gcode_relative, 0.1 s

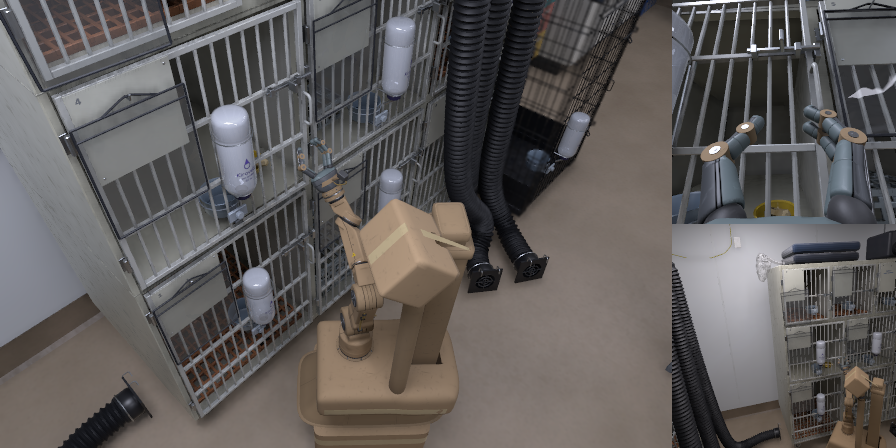R 191 -233 1139, 47 -48 74, -72 -69 0, 40, tips 0 -28 122, 10 27 123, -10 26 123. Camera 146 831 1973, -2 -69 -73, -100 2 0

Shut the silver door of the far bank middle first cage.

G91 G1 X-0.2 Y0.2 Z11.1
